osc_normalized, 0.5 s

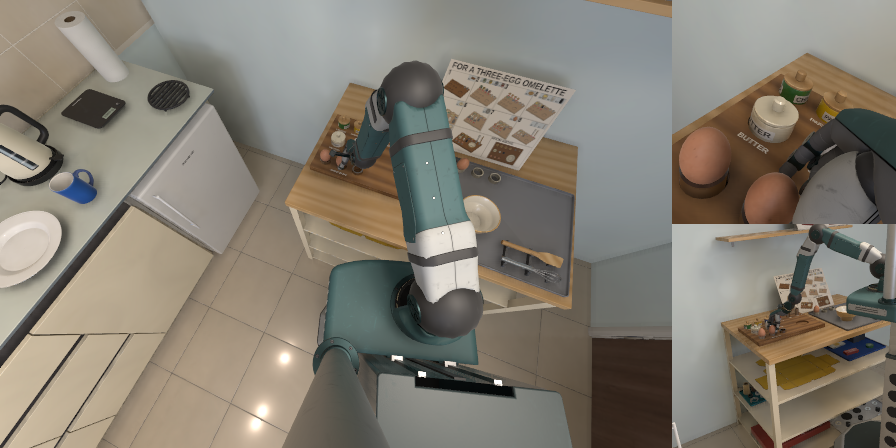R 609 212 919, 4 37 -93, 99 -16 -2, 36, tips 15 12 124, 15 81 125, 6 44 73. Base. Camera -2 179 1727, 39 4 -92, 10 -100 0

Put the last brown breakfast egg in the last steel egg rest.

[0.005, -0.095, 0.193, -0.003, -0.001, -0.045, 0.25, 0.000, 0.000, 0.000, 0.000, 0.000, 0.000, 0.000, 0.000, 0.000, 0.000, 0.000, 0.000]
